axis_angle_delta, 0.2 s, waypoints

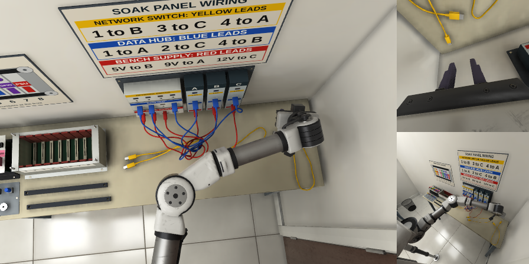R 740 -522 145, 47 -16 -87, 30 95 -1, 33. Base. Camera 491 -165 1189, 24 -6 -97, -25 -97 0

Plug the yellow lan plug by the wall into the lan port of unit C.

position: -0.4 -3.2 -5.2; rotation: 0.32 0.30 -0.90 2.6
base: 0.0 0.0 0.0
